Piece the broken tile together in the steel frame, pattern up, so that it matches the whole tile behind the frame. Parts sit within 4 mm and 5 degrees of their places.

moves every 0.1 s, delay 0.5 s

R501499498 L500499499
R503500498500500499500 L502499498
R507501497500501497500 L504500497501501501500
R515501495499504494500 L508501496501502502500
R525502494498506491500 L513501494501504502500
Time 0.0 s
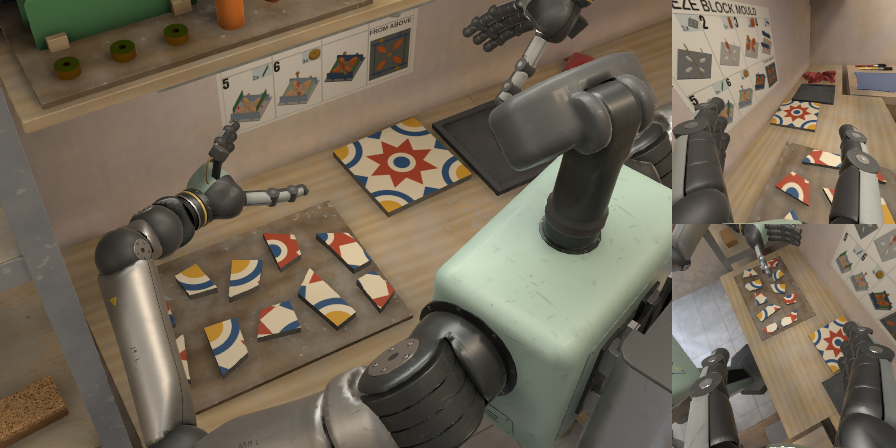C548 R557688502436577492490502599126t500425645i523574647m500574647r477574647e671673502 L471734494559519578576518438126t500576645i523426647m500426647r477426647e452749373

R531503493496508490500 L517501492501505503500
R534504491494510489500 L519502492502506503500
R533506492492511489500e508486470 L520503491502506503500
R530507492489512490500e509484462 L520503490502506503500
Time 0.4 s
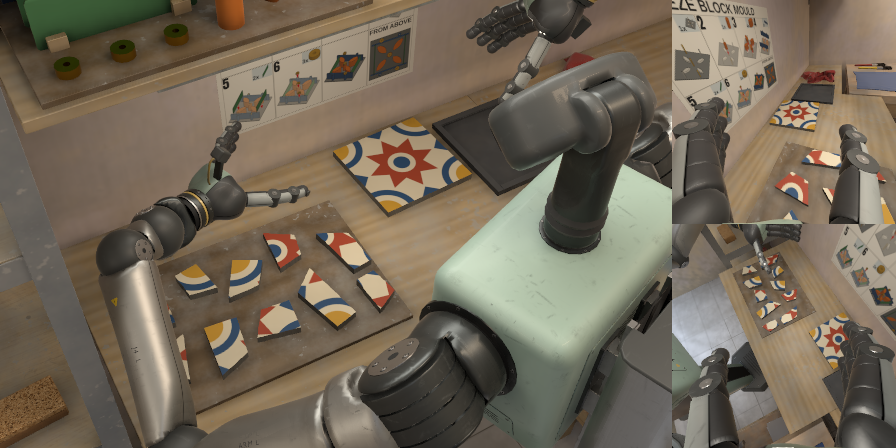C548 R561689501440580493493503600126t500425645i523574647m500574647r477574647e672671500 L472734494560519578575520437126t500576645i523426647m500426647r477426647e452749373

R526508493488512492500e508486460 L520503490502506504500
R523509494488512493500e505491471 L520503490502506504500
R520510496487512494500e503497485 L520503490502506503500
R517511498487512495500e502498489 L520503489502507503500
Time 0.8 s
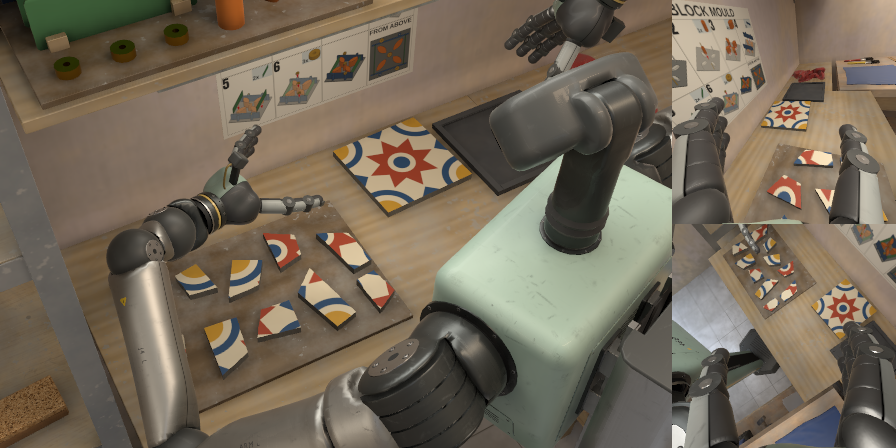C548 R575691498452587494508512599126t500425645i523574647m500574647r477574647e676668489 L481735490566520573569524431126t500576645i523426647m500426647r477426647e453750373

R515513500487511496500e503497484 L520503489502507503500
R514515500486511497500e502498487 L519503488502506503500
R512517499486511497500 L519503487502506502500
R510519500486511497500 L520503487502507502500
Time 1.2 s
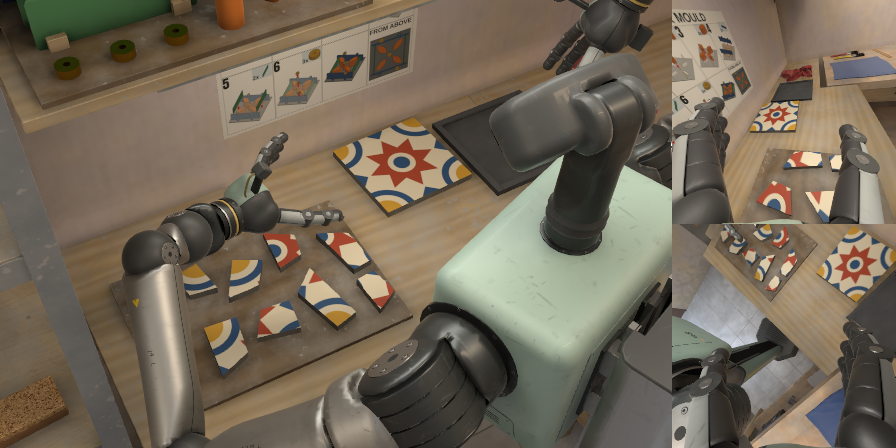C548 R584695496459590486526526593126t500425645i523574647m500574647r477574647e679665477 L488736487570522568562529427126t500576645i523426647m500426647r477426647e453751372

R509522501486510497500 L520503488502507503500
R509523501486510496500 L519502488502507503500
R508524499486510495500 L518503486502506502500
R507526498486509495500e499501505 L518503485502506502500
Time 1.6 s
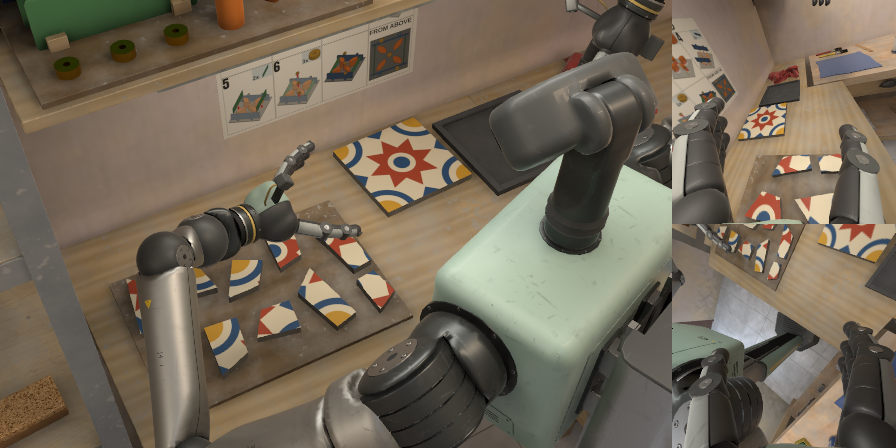C548 R591702496460587472544545577126t500425645i523574647m500574647r477574647e681665471 L498738481576523561552535422126t500576645i523426647m500426647r477426647e454752371

R507528496486508495500e497493500 L519503485502507502500
R507529495486509494500e497493502 L518503485502507502500
R507530493486509493500 L518502484502507502500e499499496
R508530490485507493500 L518502484502507501500e495494493
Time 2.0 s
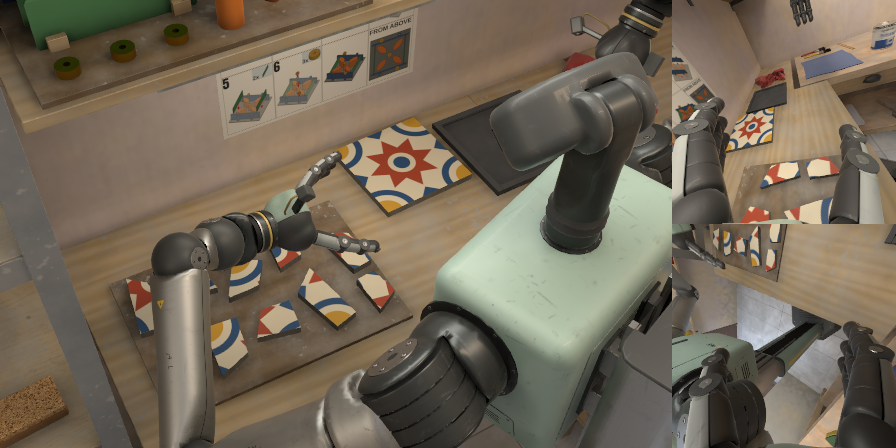C548 R594711497459582461556557560126t500425645i523574647m500574647r477574647e681668473 L505740477580524554543538419126t500576645i523426647m500426647r477426647e454753370

R508531488485507492500 L518502484503507501500e495494493
R508530486486506491500 L517503484503507502500
R509529483487505491500 L517503484502507501500
R510528480486505490500 L517502483502507501500
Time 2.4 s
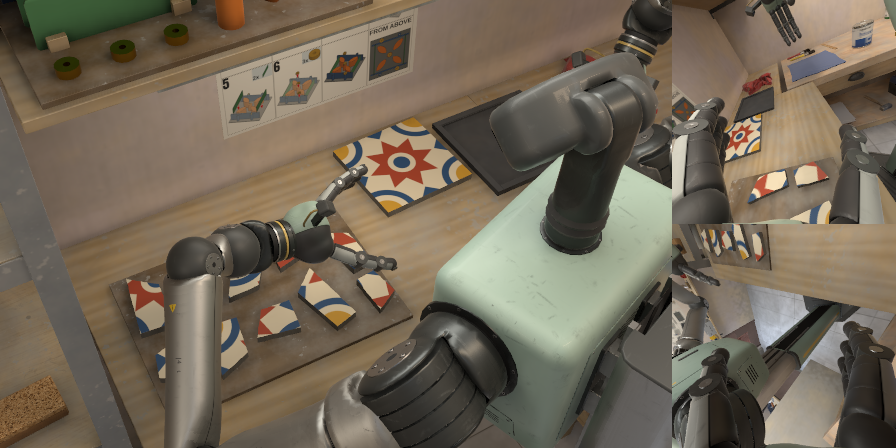C548 R597726495460574447569563535126t500425645i523574647m500574647r477574647e681667475 L515741470585525546533543416126t500576645i523426647m500426647r477426647e455753369

R511526478486505490500 L517502482502506501500
R512524477487505490500 L516502482502506501500
R513522474487504489500 L516502482503507501500
R513520472487504489500 L515502481503507501500
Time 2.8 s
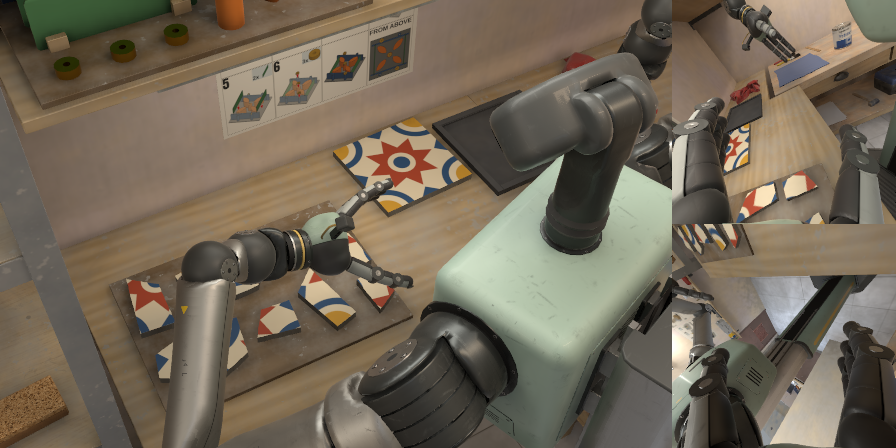C548 R601739490463565434579559514126t500425645i523574647m500574647r477574647e679668481 L522743463589525538523546414126t500576645i523426647m500426647r477426647e454752367

R514517472487504489500 L515502481502507501500
R514514471487503489500 L515501481502507501500
R515511469486504489500 L515501481502507500500
R515507469486504489500 L514502480502507500500
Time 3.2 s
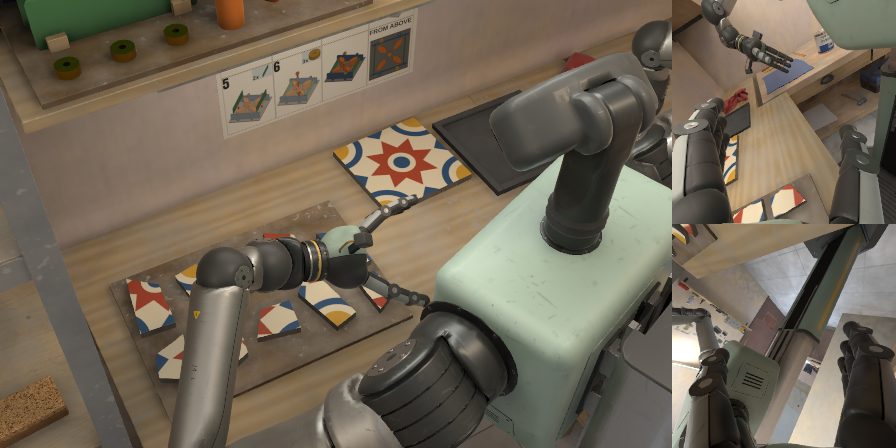C548 R606751480468555423588547496126t500425645i523574647m500574647r477574647e677669487 L530744456592526530514550414126t500576645i523426647m500426647r477426647e455753365

R514504471488504490500e499504505 L513501481502506500500
R512501474489504491500 L512500483502506500500
R509499480492503493500 L509500486502505500500
R505499487495502496500 L505500491
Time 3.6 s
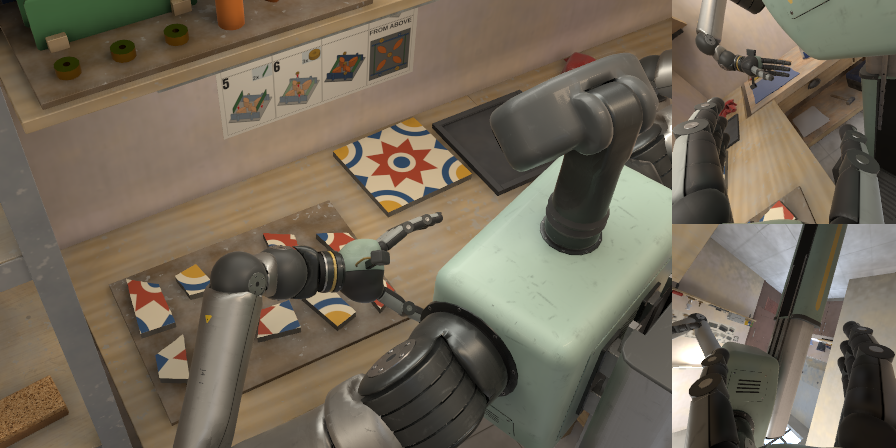C548 R613757467471542414594529483126t500425645i523574647m500574647r477574647e675670492 L536745448594526521505552415126t500576645i523426647m500426647r477426647e455754364

R502499493497501498500 L502500495500501500500
L501500497500501500500
hold
hold
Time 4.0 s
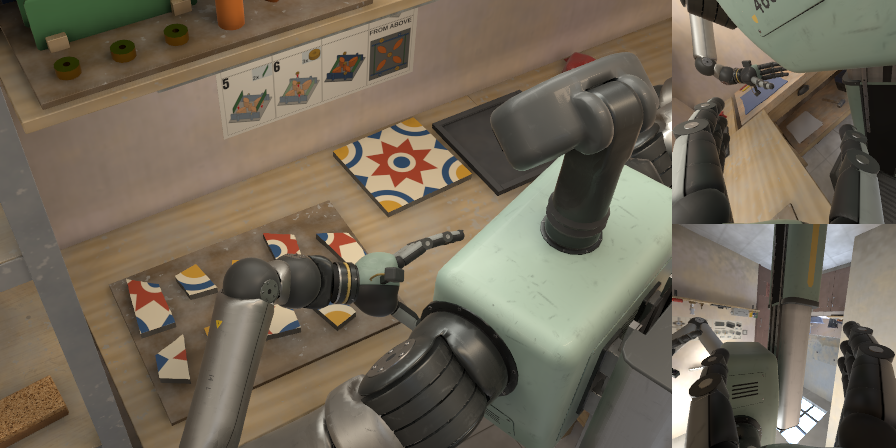C548 R618758456471531410596513473126t500425645i523574647m500574647r477574647e675671494 L542745441596525514497555417126t500576645i523426647m500426647r477426647e456754363

hold
hold
hold
R500499497 L500499498
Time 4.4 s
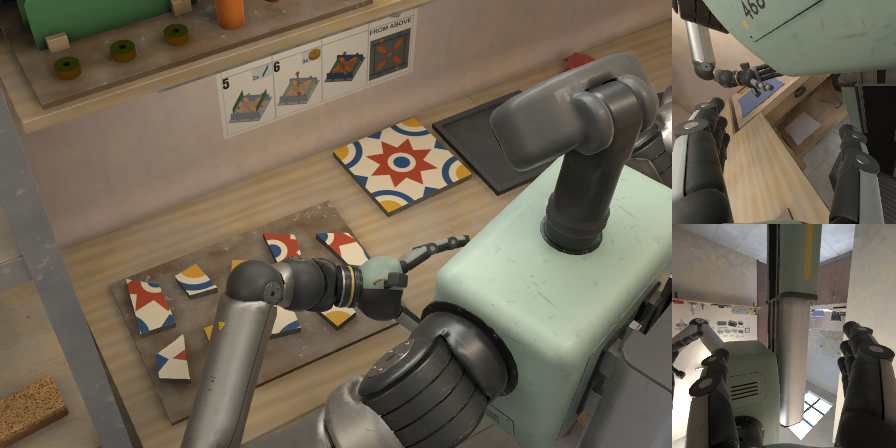C548 R619758455470529409596510472126t500425645i523574647m500574647r477574647e675671494 L542745440596525512496555417126t500576645i523426647m500426647r477426647e456755363

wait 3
Ri500503499r500503499
Ri500511495r500511495
Ri500517491r500517491
Ri500521487r500521487
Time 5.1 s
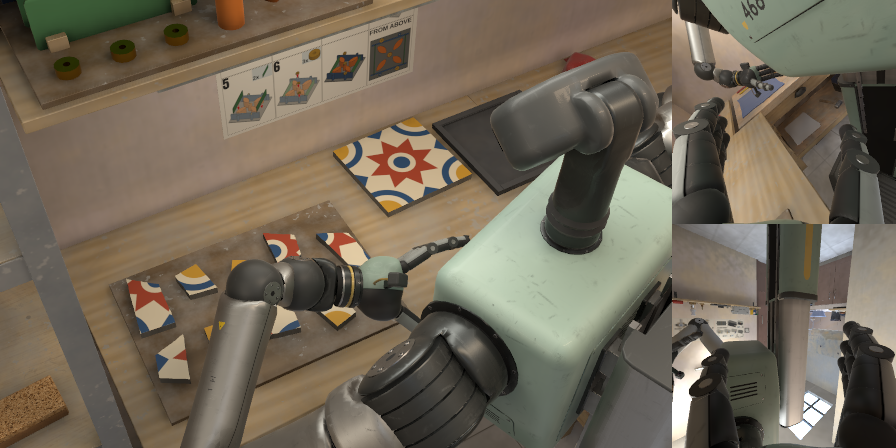C548 R619758454471530409596510472126t500425645i523574647m500574647r477574647e675670494 L542745439596525512496555417126t500576645i523426647m500426647r477426647e456754363

Ri500516489r500516489
Ri500511492r500511492
Ri500507495r500507495
hold
Ri500502498r500502498
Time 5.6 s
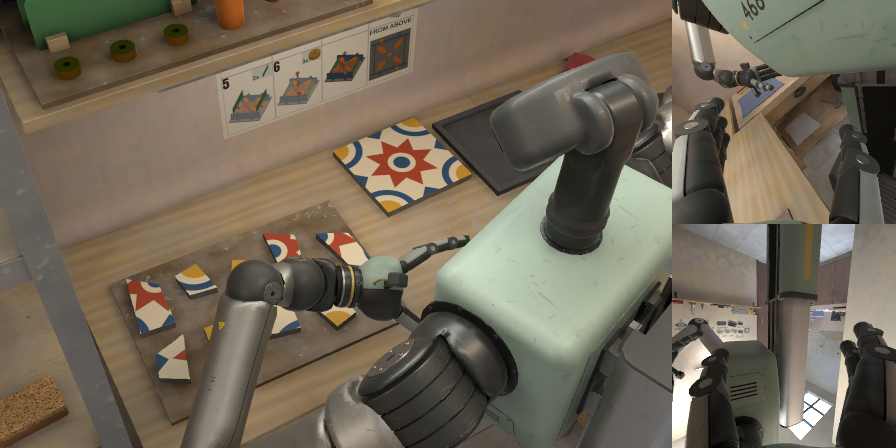C548 R619758454470530409596510472126t500425645i523589639m500574647r477589639e675670494 L542745439596525512496555417126t500576645i523426647m500426647r477426647e456754363

R500498499 L500498498
R500493499i500501499r500501499e500494500 L500493498e500494500
R501487498i500502498r500502498e500487500 L500487498e500487500
R501481498e500482500 L500481498e500482500
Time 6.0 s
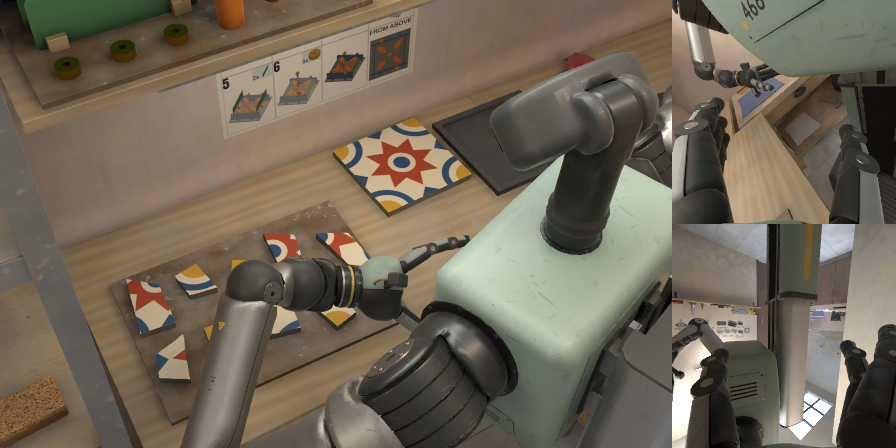C548 R619758454470530409596510472126t500424645i523602630m500574647r477602630e675670494 L542745439596525512496555417126t500576645i523426647m500426647r477426647e456754363

R500477499i500504496r500504496e500478498 L500477498e499479501
R500475499i500504496r500504496e500477497 L501475498e499479502
R500477498e500479498 L500478499e500480501
R500479498e500481500 L500480499e500480500
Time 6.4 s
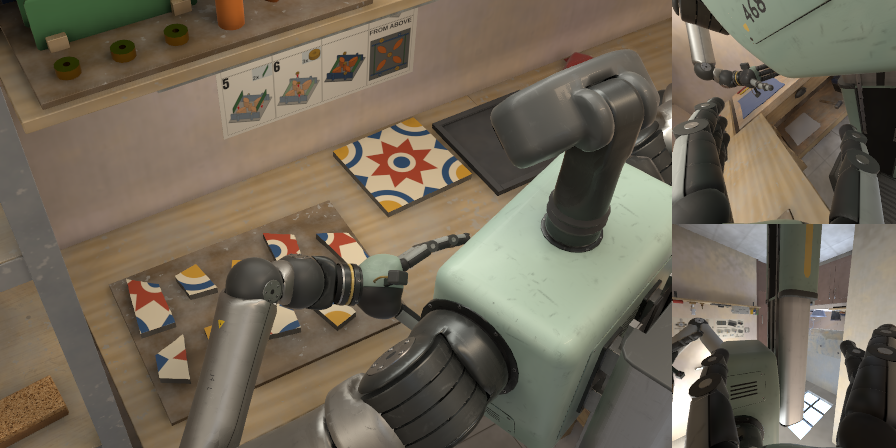C548 R619755454471529409596510472126t500424645i523600632m500574647r477600632e675667494 L542742439596525512496555417126t500576645i523426647m500426647r477426647e456752363

R500480498e500481501 L500480499e500480500
R500480499e500480501 L500479499e500480500
R500479499e500480500 L500479498e500480500
R500480498e500481500 L500480498e500480500
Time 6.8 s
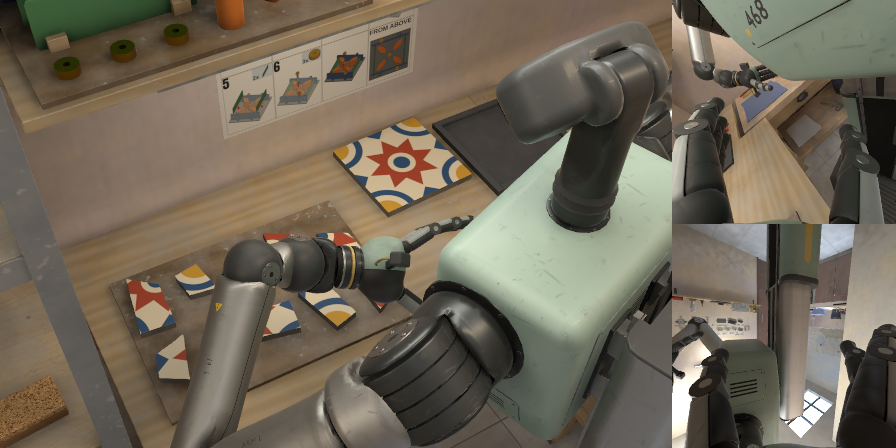C548 R619745454470530409596510472126t500424645i523599632m500574647r477599632e675658493 L542732439596525512496555417126t500576645i523426647m500426647r477426647e456743363

R500481498e500481501 L500481498e500481500
R500480498e500481501 L500481499e500481500
R500480499e500481501 L500480499e500480500
R500481498e500481501 L500480498e500480500
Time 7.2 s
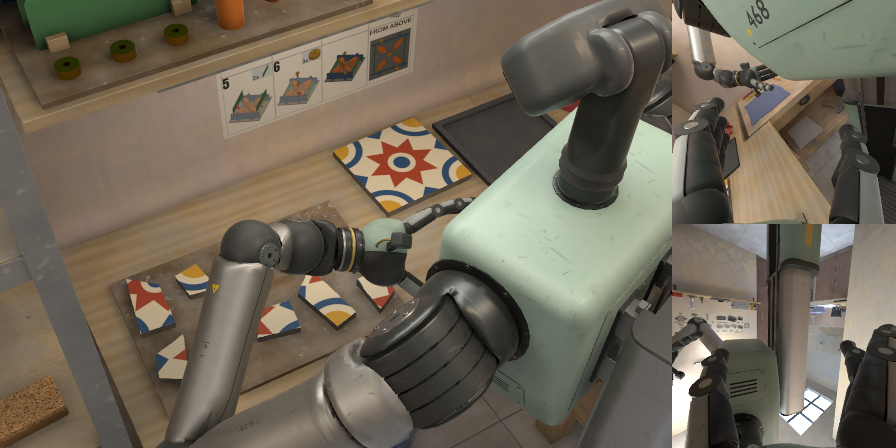C548 R619737455470530409596510472126t500424645i523599632m500574647r477599632e675651493 L542724439596525513496555417126t500576645i523426647m500426647r477426647e456736364

R500480498e500480500 L500480498e500480500
R500480498e500480500 L500480498e500480500
R500482499e500482501 L500482498e501481499
R501486499e500485504 L500486498e502482498
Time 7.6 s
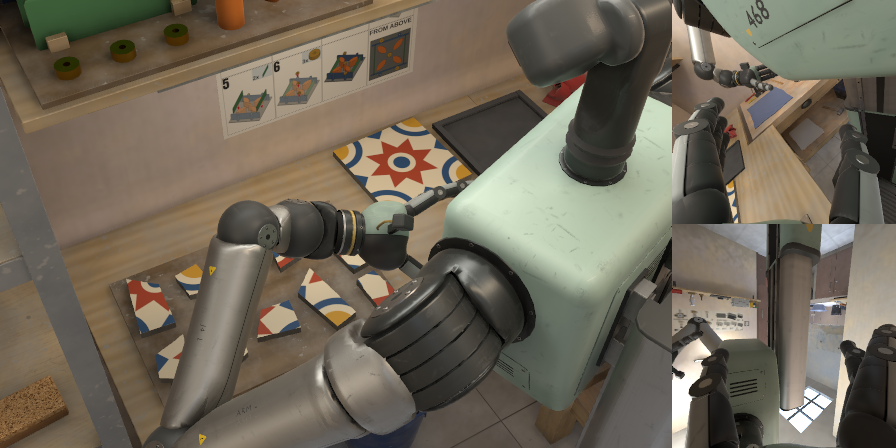C548 R619727454471530409596510472126t500424645i523599632m500574647r477599632e675640493 L542714439596525513496555417126t500576645i523426647m500426647r477426647e456725364

R501492498e500491504 L501493499e501488498
R500497499 L501497499e500496500
hold
hold
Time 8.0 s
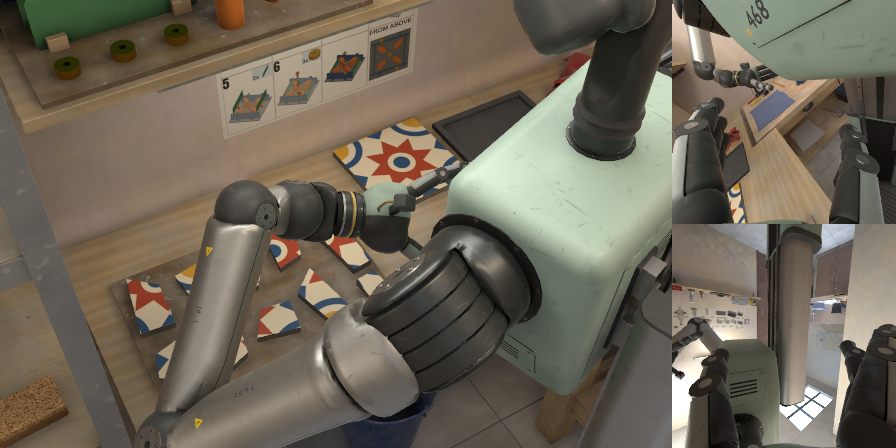C548 R619719454470530409596510472126t500424645i523599632m500574647r477599632e675632493 L542706439596525512496555417126t500576645i523426647m500426647r477426647e456717363

hold
hold
hold
R500501499501500500500
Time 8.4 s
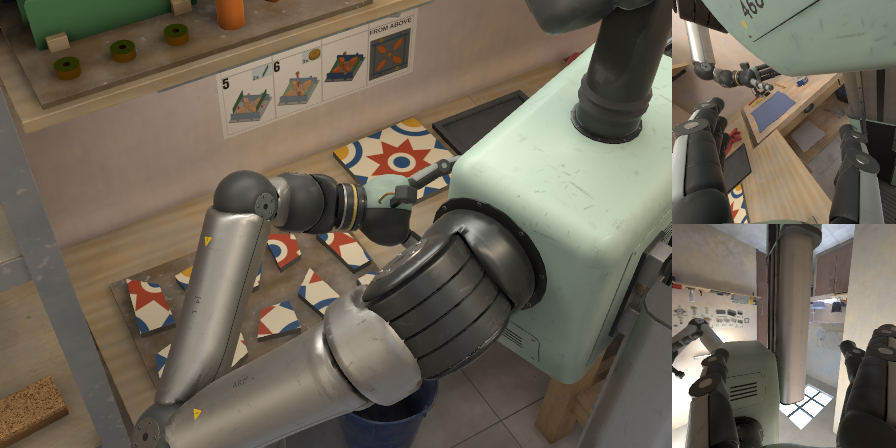C548 R619717455471529409596510472126t500424645i523599632m500574647r477599632e675630494 L542704439596525512496555416126t500576645i523426647m500426647r477426647e456714363

R500505501502499499500
R499508503503497498500
R498511505504496498500
R497515507505496497500e493508515
R496519508506495497500e492509518
R494522510507495496500e492512519
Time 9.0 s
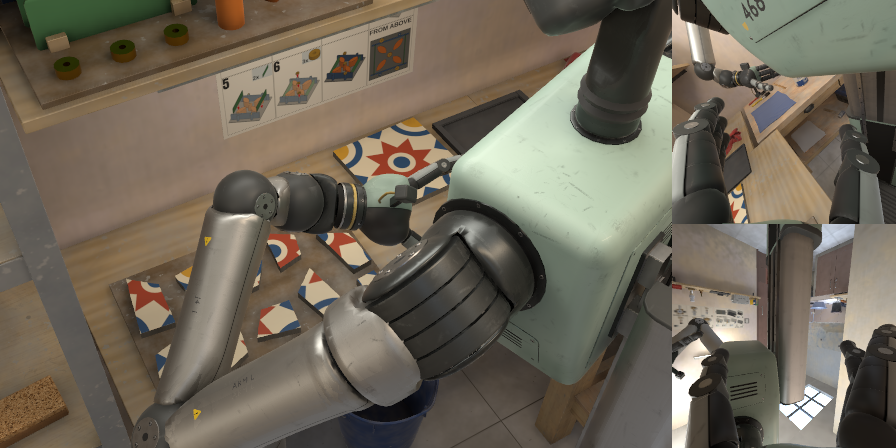C548 R619718455471530409596510473126t500424645i523599632m500574647r477599632e675630495 L542704439596525512496555417126t500576645i523426647m500426647r477426647e456714363

R491525513509495497500e491515519
R487528514511494497500e490517521
R482531516512495497500e489520522
R477532518513496498500e486523522
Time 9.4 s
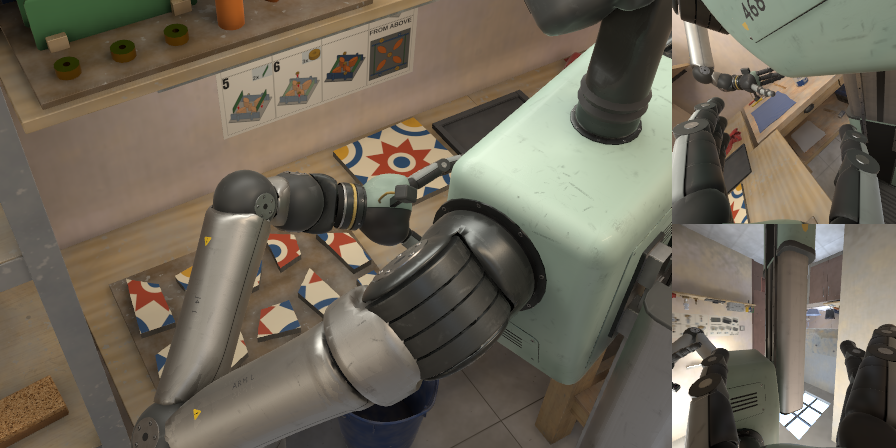C548 R618724458477537410597508479126t500424645i523599632m500574647r477599632e672634501 L542704439596525512496555417126t500576645i523426647m500426647r477426647e456714363

R471534519513498498500e484526523
R463535519514500499500e482529523
R456533518515501501500 L500499498
R448532519516503503500
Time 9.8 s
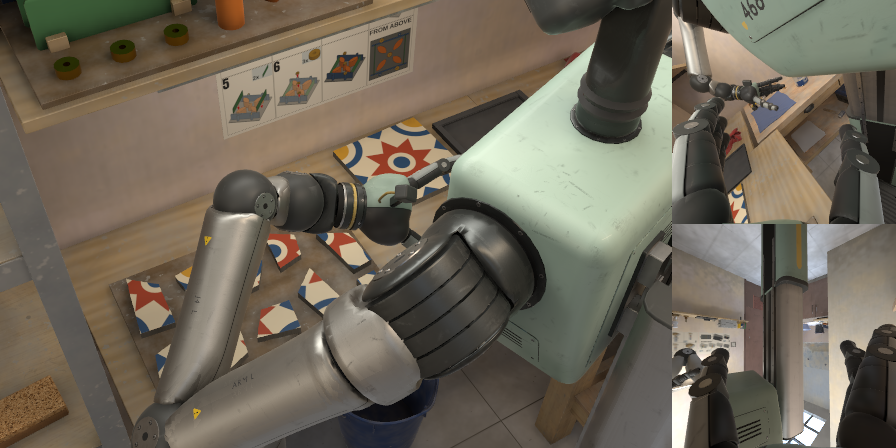C548 R613736464487550414599506488126t500424645i523599632m500574647r477599632e668642510 L542704439596525512496555417126t500576645i523426647m500426647r477426647e456713363

R441530518515506504500
R434526516515509505500
R428520514514512507500e477541511
R422514512512516508500
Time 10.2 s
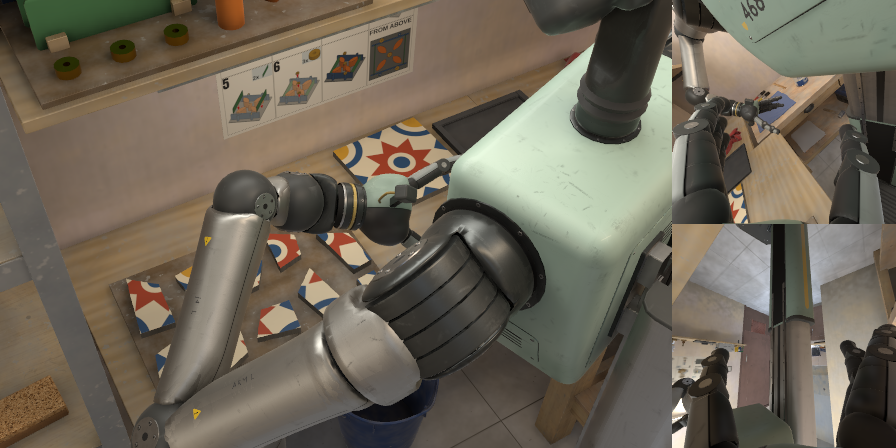C548 R598752474490566425599506492126t500424645i523599632m500574647r477599632e660655520 L542704439596525512496555417126t500576645i523426647m500426647r477426647e456713363

R421508510509519509500
R417500511508522510500e472545501
R418494511505525510500e472548496
R422488511502527510500e472546492
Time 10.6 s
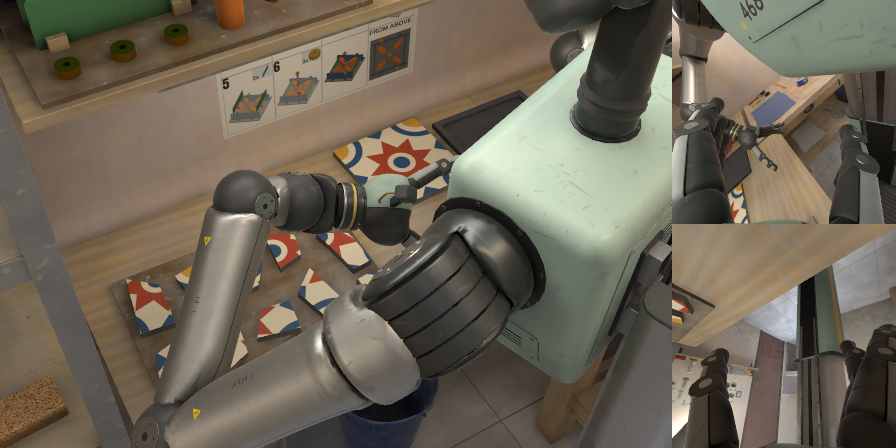C548 R570765482478579443597516484126t500424645i523599632m500574647r477599632e650672527 L542704439596525512496555417126t500576645i523426647m500426647r477426647e456713363

R426483513500530510500e472545488
R432479514497532510500e472544483
R439477517493533510500e472543479
R448476519491534509500e473541475
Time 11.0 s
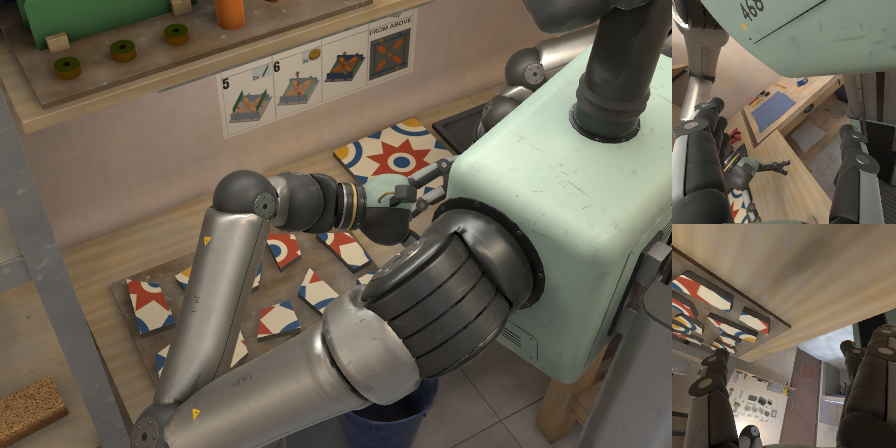C548 R538768487456581461588530463126t500424645i523599632m500574647r477599632e641687529 L542704439596525512496555417126t500576645i523426647m500426647r477426647e456714363

R458478521489535508500e474539472
R467480523486536507500e474536469
R476485524484536505500e474534467
R485490522483534504500e475530466
